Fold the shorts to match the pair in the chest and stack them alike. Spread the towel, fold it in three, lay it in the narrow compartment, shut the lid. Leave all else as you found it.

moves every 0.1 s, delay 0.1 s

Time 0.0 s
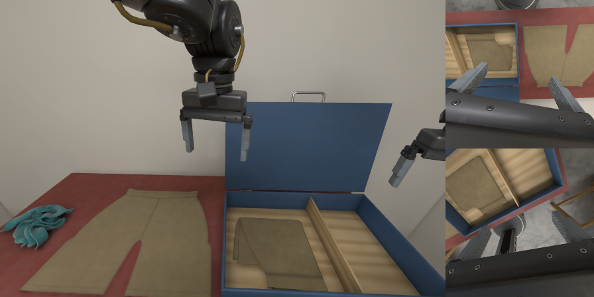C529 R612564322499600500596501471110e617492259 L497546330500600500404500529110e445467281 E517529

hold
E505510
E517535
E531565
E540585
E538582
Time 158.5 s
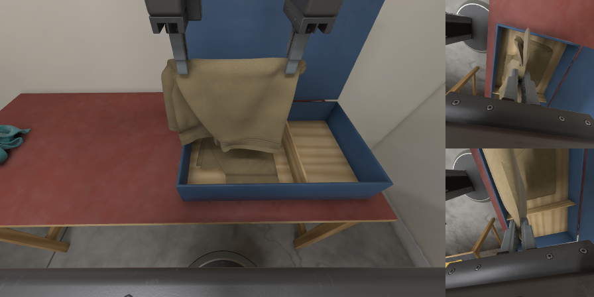C551 R537544336500600500499500600008e584472291 L484544336500600500499500600008e433473294 E500552

R514510490 L514511490
R510513490 L510514490
R508517490 L508517490
R508522490 L507521490
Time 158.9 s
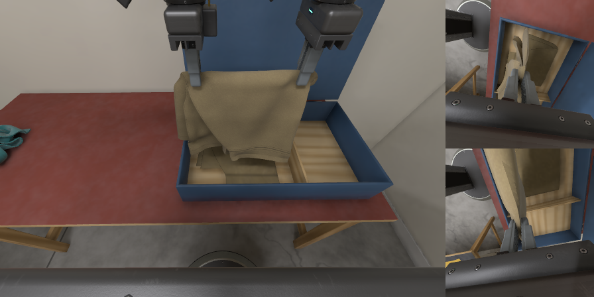C551 R542549332500600500499500600008e591475291 L489549332500600500499500600008e434475297 E500552

R507525491e515509505 L506525491
R505527493 L505528492
R503528494 L503529494e498511512
R501527496 L501527497
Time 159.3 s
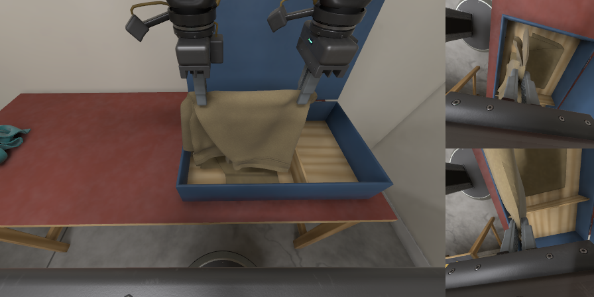C551 R544559330500600500499500600008e596478294 L491559329500600500499500600008e432480302 E500552

R500526498 L500526499
R500526500 L500525499
R500526500 L500526500
R500527500 L500526500
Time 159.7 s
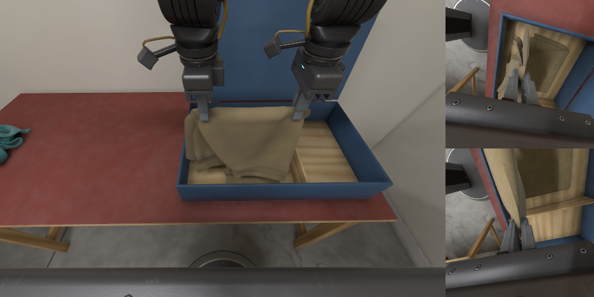C551 R544569329500600500499500600008e597484299 L491569329500600500499500600008e432485307 E500552

R500525500 L499526500
R500522500e500509509 L499522499
R500516499 L499516499
R500509499 L500509499
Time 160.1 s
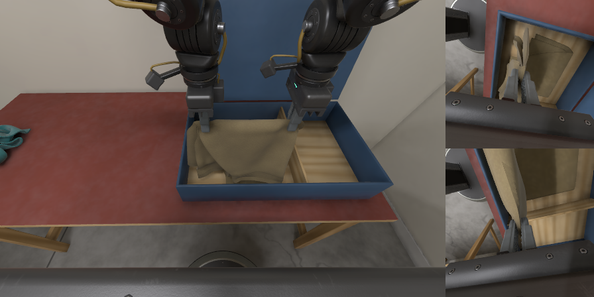C551 R544578329500600500499500600008e597487302 L491578329500600500499500600008e432489311 E500552

hold
L500500500
hold
hold
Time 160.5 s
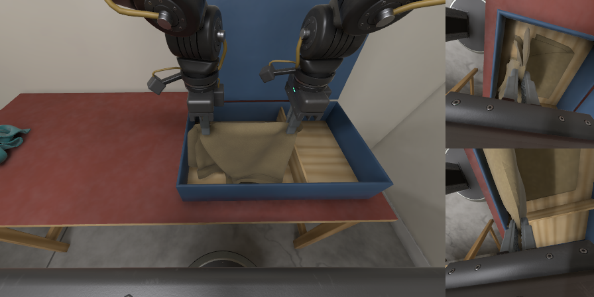C551 R544579329500600500499500600008e597488303 L491579329500600500499500600008e432490312 E500552

hold
R500499500
L499499500
R500499500
